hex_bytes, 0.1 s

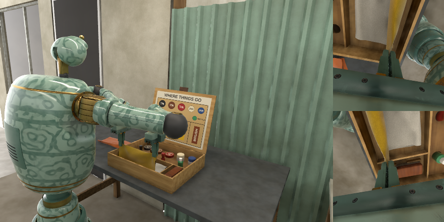R -40 465 1005, 0 100 -1, 58 1 81, 3. L -233 467 1132, -1 100 -1, -58 -1 -82, 3. Base. Camera 599, 1 23 97, 100 -4 0

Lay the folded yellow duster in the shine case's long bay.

7FF84F83B8138007FCFEF8047A582E7DC80B803F24800800800
